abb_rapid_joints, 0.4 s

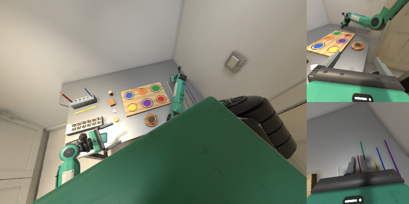R joints 24 2 47 74 4 -51 151, 647 -601 816, 65 -28 -71, -39 -92 1, 15. L joints -10 18 -11 118 82 -75 102, 380 62 944, 5 -95 -32, -99 -1 -12, 110. Torso joints 766. Base. Camera 114 -38 1544, 47 -29 -84, -52 -85 0
T_ROB_R: MoveAbsJ [24.2,2.5,46.7,73.9,4.0,-51.3,151.1], vmax, fine, tool0;
T_ROB_R: g_MoveTo 14.9;
T_ROB_L: MoveAbsJ [-10.4,18.1,-11.3,117.7,81.9,-74.7,102.1], vmax, fine, tool0;
T_ROB_L: g_MoveTo 110.0;
Set_torso [765.9];
Set_base [0.0,0.0,0.0];

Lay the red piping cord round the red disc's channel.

T_ROB_R: MoveAbsJ [24.3,2.3,46.9,73.2,3.5,-50.4,151.4], vmax, fine, tool0;
T_ROB_R: g_MoveTo 10.0;
T_ROB_L: MoveAbsJ [-10.3,18.1,-11.4,117.6,81.9,-74.7,102.2], vmax, fine, tool0;
